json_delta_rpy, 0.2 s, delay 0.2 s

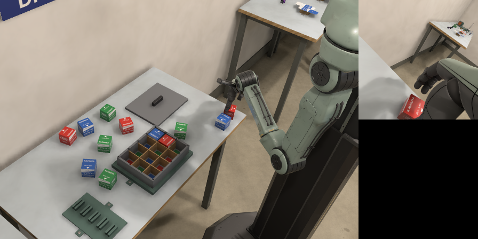R -79 -456 88, 9 -11 -99, -83 -56 -1, 68, tips 20 12 149, 31 99 150, 8 99 150, -13 48 79. Base. Camera 987 362 1189, -50 -53 -69, -78 62 9

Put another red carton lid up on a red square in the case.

{"arm": {"position": {"x": -1.1, "y": 0.7, "z": -1.7}}}
